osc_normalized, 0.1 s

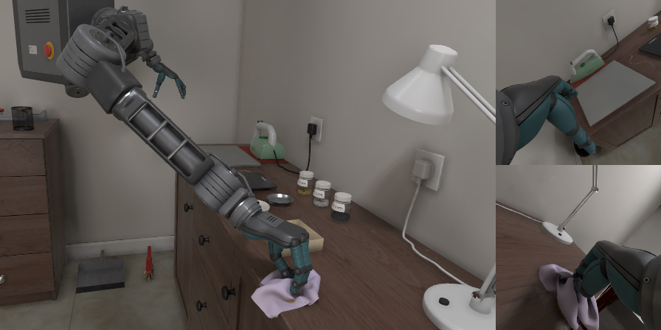R -70 -895 829, 5 -41 -91, 9 -91 41, 0, tips 14 34 123, 21 46 124, 3 44 124, -12 47 122. L 454 71 1047, 0 -1 -100, -80 60 -1, 96, tips 15 12 123, 21 -106 124, 4 -106 125, -13 -107 122. Base. Camera -595 -1154 1189, 77 58 -26, 61 -79 7

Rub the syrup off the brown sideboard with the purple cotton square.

[0.000, -0.002, -0.003, 0.000, 0.000, 0.000, 1.00, 0.000, 0.000, 0.000, 0.000, 0.000, 0.000, 0.000, 0.000, 0.000, 0.000, 0.000, 0.000, 0.000, 0.000, 0.000, 0.000, 0.000, 0.000, -1.00, 0.000, 0.000, 0.000, 0.000, 0.000, 0.000, 0.000, 0.000, 0.000, 0.000, 0.000, 0.000, 0.000, 0.000, 0.000]
